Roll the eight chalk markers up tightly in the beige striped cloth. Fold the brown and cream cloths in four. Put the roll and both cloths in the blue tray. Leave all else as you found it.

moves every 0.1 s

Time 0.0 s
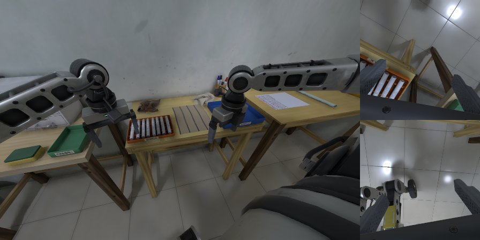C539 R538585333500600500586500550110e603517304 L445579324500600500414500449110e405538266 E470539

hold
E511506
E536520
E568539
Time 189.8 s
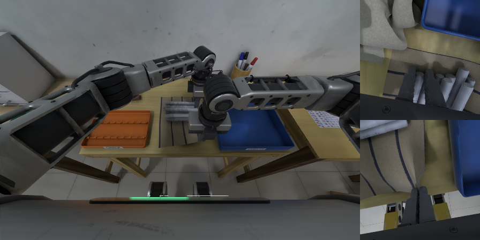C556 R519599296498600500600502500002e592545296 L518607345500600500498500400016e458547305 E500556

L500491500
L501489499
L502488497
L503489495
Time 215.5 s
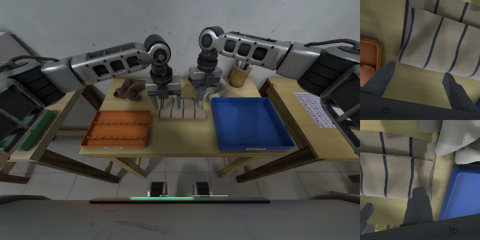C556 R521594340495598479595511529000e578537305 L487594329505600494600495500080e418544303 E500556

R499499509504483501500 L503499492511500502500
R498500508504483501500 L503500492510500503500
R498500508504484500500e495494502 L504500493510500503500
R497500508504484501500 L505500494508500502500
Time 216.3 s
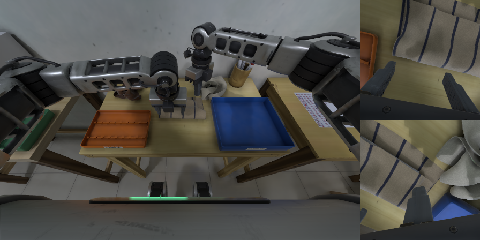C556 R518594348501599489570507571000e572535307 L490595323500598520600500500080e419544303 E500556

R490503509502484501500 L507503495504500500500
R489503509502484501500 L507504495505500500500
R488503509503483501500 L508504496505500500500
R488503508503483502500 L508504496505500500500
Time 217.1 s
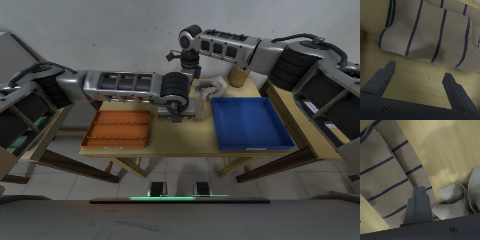C556 R509597355501600497527502596000e561536308 L497598320500595533600500500080e425546304 E500556

R491505504502485501500 L506506499504500500500
R491507502502489501500 L505507500
R492509501501493500500e492502500 L504509501501500500500
R493513501500496500500e492502499 L504510501
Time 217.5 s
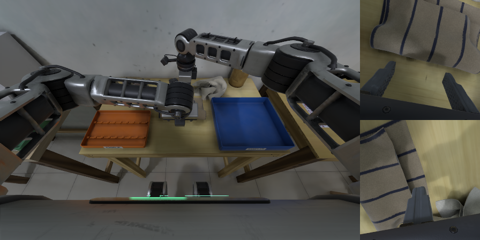C556 R504600356500600500507500600000e558537309 L499601320500593537600500500080e427548304 E500556

R493515501500497500500 L504511502
R493517501500497500500 L504513503
R494517501500496500500 L503513503
R497511500 L502508501
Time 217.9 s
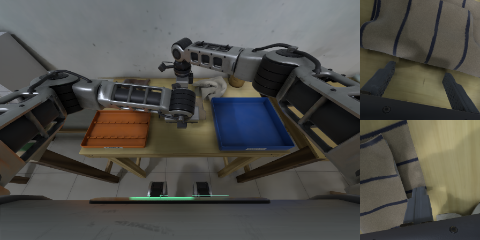C556 R502606357500600500502500600000e553540308 L501606320500593537600500499080e429551304 E500556

hold
L500500500
R500500500
hold
R500500497
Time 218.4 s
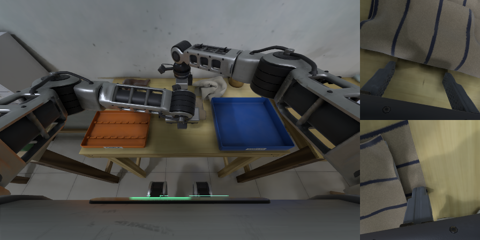C556 R501608356500600500501500600000e553541308 L501607321500593537600500499080e429551304 E500556

R500500493
R500500493
R500500494
R500500495 L500500499
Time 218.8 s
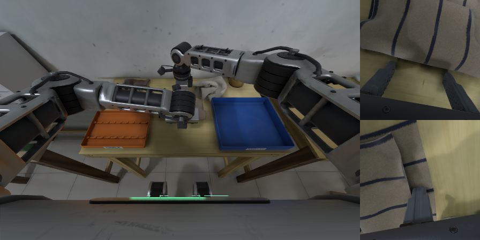C556 R501608354500600500501500600000e555541308 L501607321500593537600500499080e429551304 E500556

R500500496 L500500498
R500500495 L500500496
R500500493 L500500494
R500500491 L500500492
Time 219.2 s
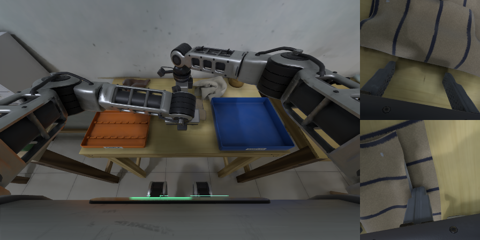C556 R501608352500600500501500600000e557541308 L501607319500593537600500499080e429551303 E500556

R500500490 L500500490
R500500489 L500500489
R500500489 L500500489
R500500489 L500500489
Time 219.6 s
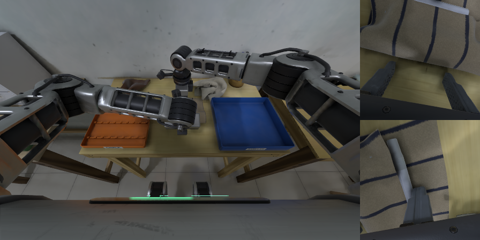C556 R501608347500600500501500600000e560541308 L501607314500593538600500499080e430552303 E500556

R500500490 L500500490
R500500492 L500500491
R500500494 L500500493
R500500496 L500501496
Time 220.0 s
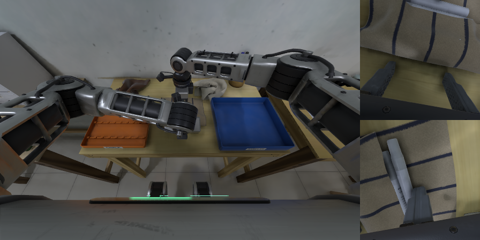C556 R501608343500600500501500600000e562542307 L501607311500593537600500499080e430553303 E500556

R500500497 L500500497
R500500498
R500500498 L501500499
hold
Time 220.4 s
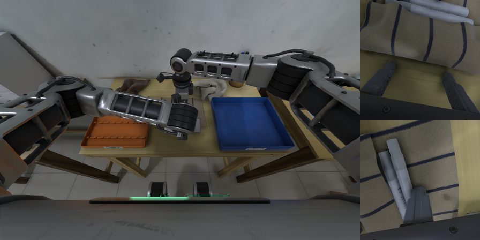C556 R501608342500600500501500600000e563542307 L501607310500593537600500499080e430554303 E500556

L500500500
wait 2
R500500497 L500500497
R500500493 L500500493
R500500492 L500500491
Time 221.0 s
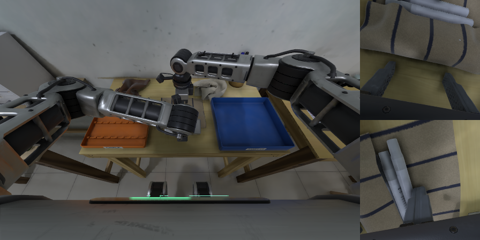C556 R501608341500600500501500600000e564542307 L501607309500593537600500499080e431554303 E500556

R500500492 L500500492
R500500492e504497500 L500500492
R500501491 L500500492
R500500492 L499500492
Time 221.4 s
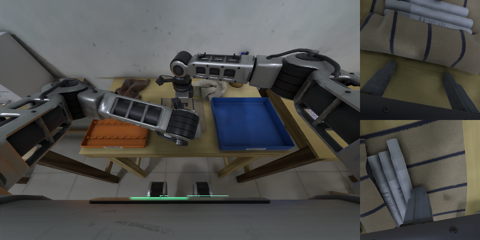C556 R501608338500600500501500600000e565541307 L501607305500593538600500499080e431555303 E500556

R500500493 L499501492
R500500495
L501500498
hold
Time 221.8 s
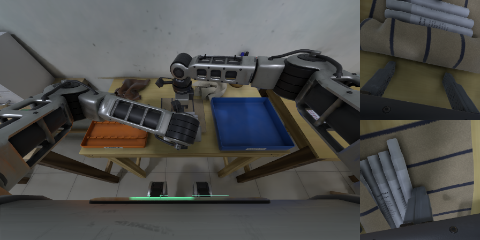C556 R501608336500600500501500600000e566541307 L501607303500593538600500499080e432556302 E500556

L500500500
hold
hold
R499500497 L500500497
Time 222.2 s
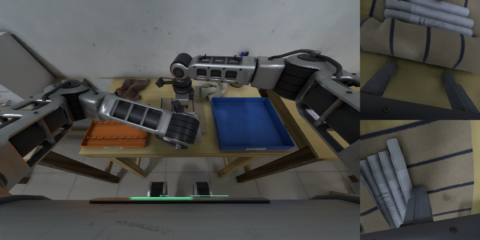C556 R501608335500600500501500600000e566541307 L501607303500593537600500499080e432556302 E500556

R499500494 L500500494
R500500492 L500500493
R501500492 L500500493
R501500492 L500500493e503496502
